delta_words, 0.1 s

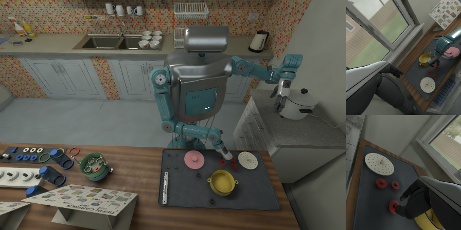R 325 946 454, 2 100 -3, 67 -4 -74, 7, tips 16 31 124, 15 63 125, 6 43 74. L 552 589 619, 0 100 0, 24 0 97, 96, tips 15 12 123, 21 -106 124, 4 -106 125. Base. Camera 991, 0 74 67, 100 0 0

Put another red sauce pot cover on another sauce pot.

R down 15 ccw 1 open 1t500500500i499499500m500500499
